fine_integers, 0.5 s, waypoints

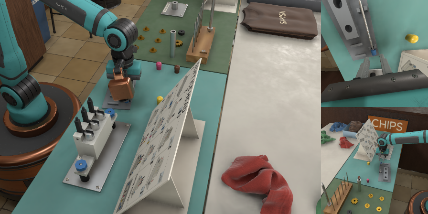R 657 -59 863, 2 -8 -100, 96 28 0, 30. Camera 1051 -754 1572, -25 67 -70, 93 36 0
65730,-5936,86264,18454,24545,-813,2982

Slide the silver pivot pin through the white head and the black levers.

65654,-5967,82854,18456,24546,-818,2982
